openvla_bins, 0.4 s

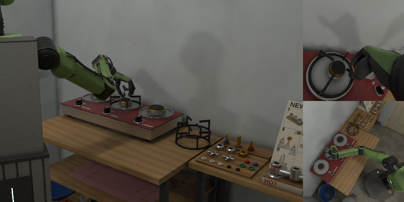R -136 -34 2107, 13 94 32, 97 -19 16, 22, tips 15 28 124, 23 66 125, 6 65 125, -10 40 66. Base. Camera 1559, 2 -95 -30

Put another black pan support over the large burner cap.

128 120 125 128 131 129 58 128 128 128 128 128 128 128 128 128 128 128 128 128 128 128
